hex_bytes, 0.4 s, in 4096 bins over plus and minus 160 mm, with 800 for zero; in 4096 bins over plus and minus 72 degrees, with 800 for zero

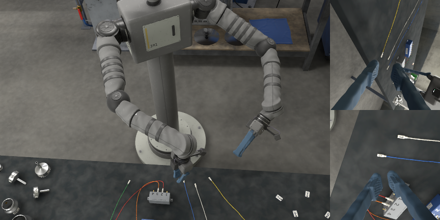R -48 1374 634, -13 99 -8, 51 0 -86, 11. L 221 1350 732, -63 50 -60, -31 -86 -40, 24. Camera 1442, -6 81 59, 100 8 0

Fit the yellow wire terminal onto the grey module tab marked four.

A418A97E283A89FB6CE948008007FF800800800CE6
